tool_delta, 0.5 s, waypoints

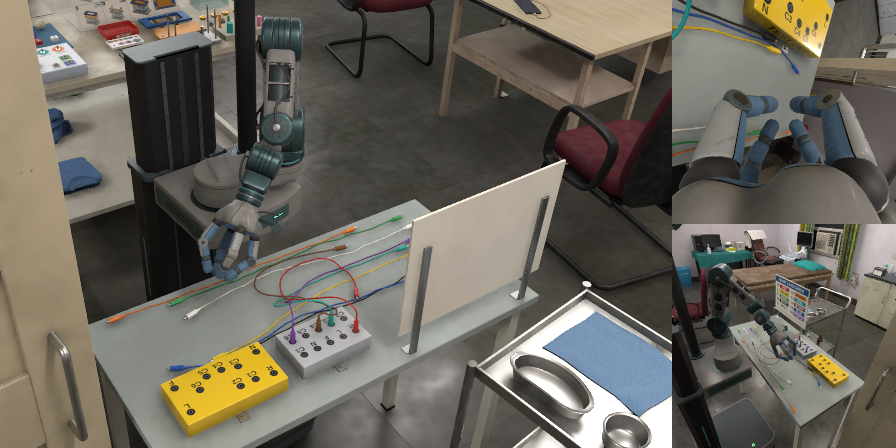R -202 1149 1355, -34 71 -61, -89 -45 -2, 29, tips 0 -24 158, 24 0 157, 0 24 157, -23 0 157. Base. Camera 1289, 3 60 80, 100 -5 0

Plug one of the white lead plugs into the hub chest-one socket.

R425515542473489515501t500500500i501500500m500501500r499500500 B500500500
